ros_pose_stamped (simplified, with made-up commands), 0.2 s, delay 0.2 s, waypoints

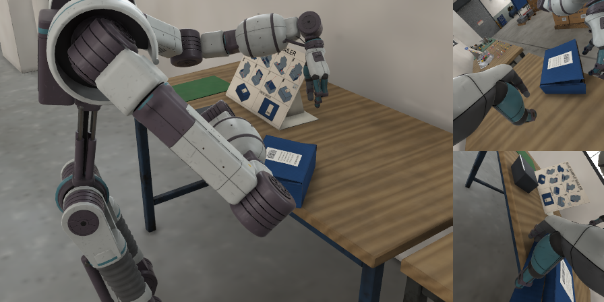R 427 124 849, 31 -15 -94, 42 91 0, 110, tips 21 -7 153, 30 123 155, 6 124 154. L 712 236 1001, 0 0 -100, 0 100 0, 22, tips 22 -29 153, 22 -88 155, 9 -55 92. Base. Camera -28 -1406 1741, 22 86 -47, 97 -26 -2
right_pose: {position: {x: 0.4268, y: 0.1237, z: 0.8493}, orientation: {x: 0.213, y: 0.961, z: -0.040, w: 0.171}}
right_gripper: {position: 0.1099}
right_thumb: {thumb_x: 0.0211, thumb_y: -0.0071, thumb_z: 0.1535}
right_index: {index_x: 0.0296, index_y: 0.1229, index_z: 0.1550}
right_middle: {middle_x: 0.0057, middle_y: 0.1235, middle_z: 0.1543}
left_pose: {position: {x: 0.7119, y: 0.2365, z: 1.0007}, orientation: {x: 0.001, y: 1.000, z: 0.000, w: 0.002}}
left_gripper: {position: 0.0221}
left_thumb: {thumb_x: 0.0216, thumb_y: -0.0287, thumb_z: 0.1532}
left_index: {index_x: 0.0224, index_y: -0.0876, index_z: 0.1547}
left_middle: {middle_x: 0.0087, middle_y: -0.0547, middle_z: 0.0925}
base: {forward: 0.0000, left: 0.0000, turn_left: 0.000}

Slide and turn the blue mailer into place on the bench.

right_pose: {position: {x: 0.4398, y: 0.1169, z: 0.8491}, orientation: {x: 0.213, y: 0.961, z: -0.040, w: 0.170}}
right_gripper: {position: 0.1094}
right_middle: {middle_x: 0.0057, middle_y: 0.1232, middle_z: 0.1543}
left_pose: {position: {x: 0.7117, y: 0.2366, z: 1.0002}, orientation: {x: 0.001, y: 1.000, z: 0.000, w: 0.002}}
left_gripper: {position: 0.0218}
left_thumb: {thumb_x: 0.0214, thumb_y: -0.0280, thumb_z: 0.1531}
left_index: {index_x: 0.0223, index_y: -0.0878, index_z: 0.1547}
left_middle: {middle_x: 0.0087, middle_y: -0.0547, middle_z: 0.0926}
base: {forward: 0.0003, left: 0.0004, turn_left: 0.001}
